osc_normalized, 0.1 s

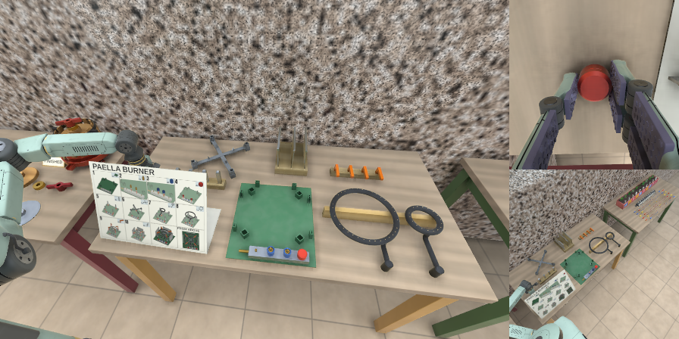R 673 -116 25, 0 0 -100, -100 2 0, 30. Base. Camera 98 -691 785, 68 12 -72, 15 -99 -3

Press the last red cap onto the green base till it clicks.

[0.000, 0.000, 0.000, 0.000, 0.000, 0.000, 1.00, 0.000, 0.000, 0.000]
